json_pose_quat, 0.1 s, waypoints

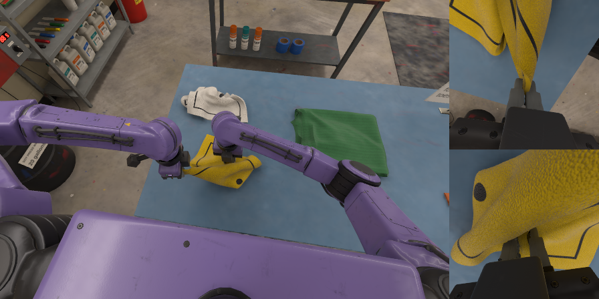R 408 36 875, 0 -6 -100, 0 100 -6, 19. L 304 180 962, 0 0 -100, -98 -18 0, 7. Base. Head 9 63. Camera 113 10 1536, 45 7 -89, 15 -99 0
{"right": {"position": [0.408, 0.036, 0.875], "rotation": [0.002, 0.002, -1.000, 0.030], "gripper": 0.019}, "left": {"position": [0.304, 0.180, 0.962], "rotation": [0.000, -0.769, 0.640, -0.002], "gripper": 0.007}, "base": [0.000, 0.000, 0.000], "head": [0.149, 1.098]}

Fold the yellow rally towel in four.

{"right": {"position": [0.403, 0.036, 0.877], "rotation": [0.000, 0.002, -1.000, 0.014], "gripper": 0.022}, "left": {"position": [0.304, 0.180, 0.961], "rotation": [0.000, -0.773, 0.635, -0.002], "gripper": 0.006}, "base": [0.000, 0.000, -0.001], "head": [0.149, 1.096]}
